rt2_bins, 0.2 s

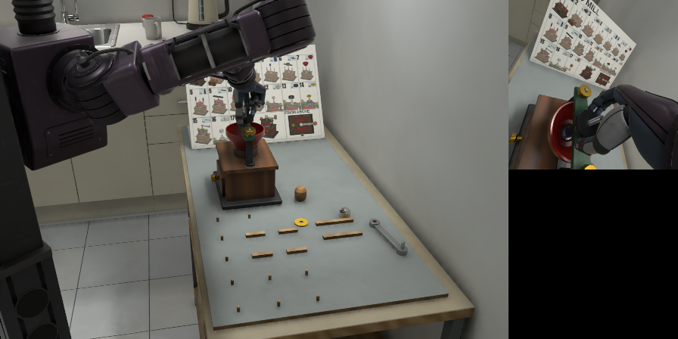R 474 -87 212, -1 -1 -100, 91 41 -1, 45, tips 13 10 105, 20 68 105, 5 68 105, -8 34 51, -18 34 46. Base. Camera -318 -889 656, 63 62 -46, 70 -72 0

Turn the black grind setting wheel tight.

0 127 128 128 129 129 183 111 128 128 128 128 128 128 128 128 128 128 128 129 128 128 128 128 128 128
